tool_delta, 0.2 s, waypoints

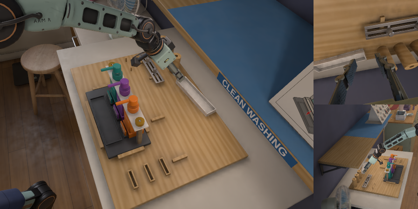R 116 589 634, 49 82 30, -52 0 85, 55. Base. Camera 671, 6 78 62, 100 -8 0

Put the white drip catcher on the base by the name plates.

R496495507500500500500 B500500500
